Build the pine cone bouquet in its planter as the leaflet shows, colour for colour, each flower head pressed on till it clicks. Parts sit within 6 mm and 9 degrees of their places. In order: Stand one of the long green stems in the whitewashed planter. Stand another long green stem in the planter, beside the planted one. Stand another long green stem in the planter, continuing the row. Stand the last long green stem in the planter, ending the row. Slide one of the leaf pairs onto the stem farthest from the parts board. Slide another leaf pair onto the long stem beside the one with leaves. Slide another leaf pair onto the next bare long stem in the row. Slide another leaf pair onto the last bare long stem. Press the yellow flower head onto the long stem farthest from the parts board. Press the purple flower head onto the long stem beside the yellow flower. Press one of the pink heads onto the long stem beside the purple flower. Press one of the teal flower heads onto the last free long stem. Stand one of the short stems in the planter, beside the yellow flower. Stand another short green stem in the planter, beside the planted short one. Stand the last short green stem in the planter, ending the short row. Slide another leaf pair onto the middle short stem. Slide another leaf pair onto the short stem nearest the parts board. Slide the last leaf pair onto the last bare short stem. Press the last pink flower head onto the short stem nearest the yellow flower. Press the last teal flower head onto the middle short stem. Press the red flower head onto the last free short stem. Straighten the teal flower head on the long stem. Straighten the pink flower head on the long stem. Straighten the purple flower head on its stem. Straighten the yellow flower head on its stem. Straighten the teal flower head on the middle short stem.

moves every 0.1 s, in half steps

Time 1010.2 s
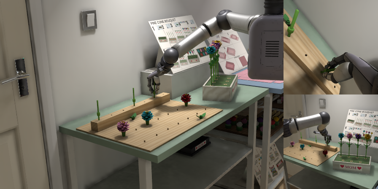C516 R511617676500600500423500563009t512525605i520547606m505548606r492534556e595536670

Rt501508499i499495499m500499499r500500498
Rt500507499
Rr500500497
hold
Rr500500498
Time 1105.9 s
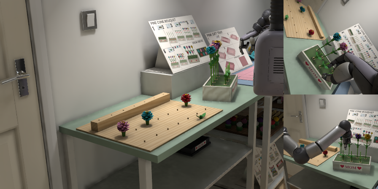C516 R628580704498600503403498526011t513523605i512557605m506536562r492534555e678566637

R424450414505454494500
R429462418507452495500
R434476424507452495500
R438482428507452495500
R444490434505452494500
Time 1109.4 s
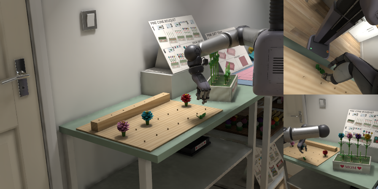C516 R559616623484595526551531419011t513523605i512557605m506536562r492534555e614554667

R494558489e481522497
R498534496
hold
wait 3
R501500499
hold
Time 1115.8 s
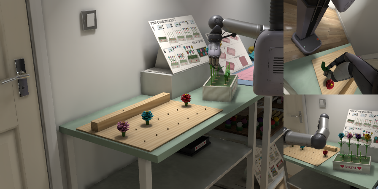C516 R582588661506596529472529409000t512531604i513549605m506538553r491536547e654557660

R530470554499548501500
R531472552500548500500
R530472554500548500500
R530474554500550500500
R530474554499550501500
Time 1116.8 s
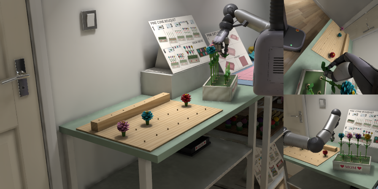C516 R596577684521596517419527448000t512531604i513549605m506538553r491536547e661559656

R533476559499548501500
R534476560500550500500
R536476565500550500500
R535476569500548500500
R538478574500548500500
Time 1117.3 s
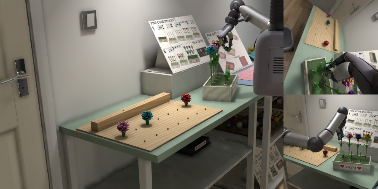C516 R604572698524597507405525482000t512531604i513549605m506538553r491536547e660559656

R541480580500548500500
R545484588501548501500
R546488598501548501500
R547500609501548501500
R545518615500546500500
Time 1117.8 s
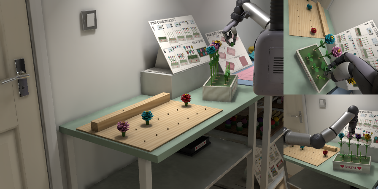C516 R613570718524597498404524516000t512531604i513549605m506538553r491536547e655556659

R531550609500540500500
R516578593500536500500
R499590564501528499500
R489588539503522500500
R485572519503514500500
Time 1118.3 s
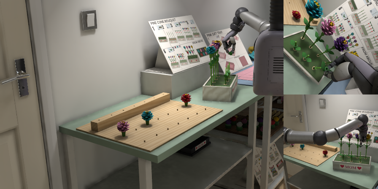C516 R615585734523597491410525537000t512531604i513549605m506538553r491536547e648554663

R489554509
R492530503
hold
hold
hold
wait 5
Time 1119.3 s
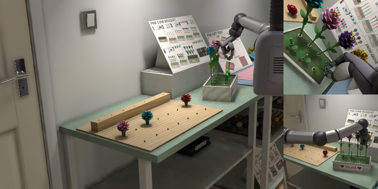C516 R614591735522597492411524539000t512531604i513549605m506538553r491536547e648555663

R498504496503490505500
R498508493506482511500
R498512493506484511500
R498512496505490507500
R499510499
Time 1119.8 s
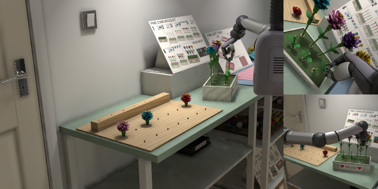C516 R614593735518598496407518532000t512531604i513549605m506538553r491536547e650556662

R497510500
R499508499
R500510497
R500506497
hold
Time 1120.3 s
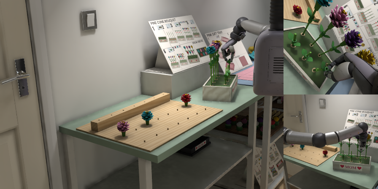C516 R614595735518598496407518531000t512531604i513549605m506538553r491536547e651556661

hold
hold
hold
R500510497
R501522499
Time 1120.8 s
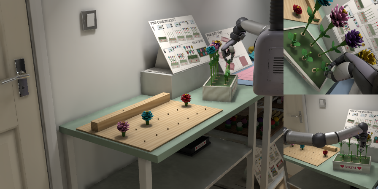C516 R613596735518598496407518531000t512531604i513549605m506538553r491536547e651556661

R501538499
R501548499
R501548499
R500540497
R500528497
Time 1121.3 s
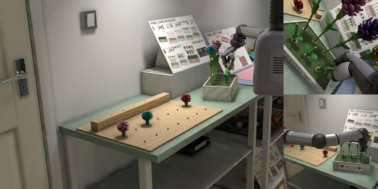C516 R614605735518598496407518531000t512531604i513549605m506538553r491536547e651557661

R499516499
R499508499
hold
hold
hold
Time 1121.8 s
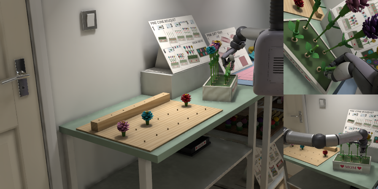C516 R614607735518598496407518531000t512531604i513549605m506538553r491536547e651558661

Rt501506499i501493498
Rt500502499i500498499
Rt500499500i500501500
Rt500498500i500502500
Rt500497500i499503500
Rt500496500i499504500
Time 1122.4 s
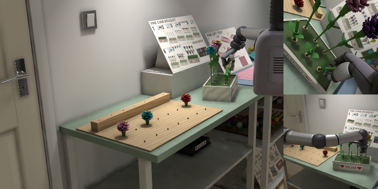C516 R614607735518598496407518531004t512528605i513551605m506538553r491536547e651558661

Rt500494500i499506500m500498503r500499504
Ri500504500m500497505r501498505
Rm500499504r501498505
Rm500500503r500500504
Rr500500503
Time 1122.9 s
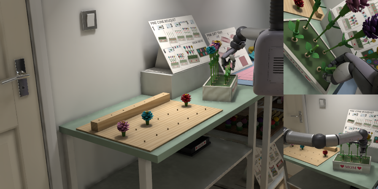C516 R614607735518598496407518531011t512523605i513557606m506536557r492534553e651558661

Rm499500502
hold
Rm500500502r500500501
Rm500500502
Rm500500502
Rm500500502
hold
Rm500501501
R497490497t501492500i500507500m500501501
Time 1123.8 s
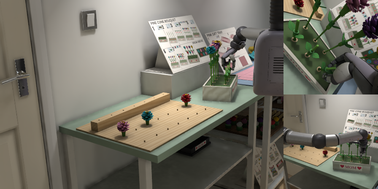C516 R614607735518598496407518531012t512522605i513557606m505536562r492534555e651558661

R497478497t501483500i500516500
R499462499t501481500i500518500
R500444497
R498424487t500493500
R494400468501502501500
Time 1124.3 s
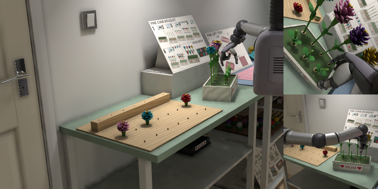C516 R614597734518598496407518531042t513502605i513576606m505537562r492534555e651557661

R490390442
R486390420
R482398403501502501500
R476408392
R471418385501502501500
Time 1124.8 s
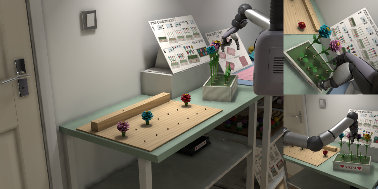C516 R611577719517599498407516533043t513502605i513576606m505537562r492534555e661557656

R465426380500502500500
R459434378501504501500
R455440376
R451446375500504503500
R446452374
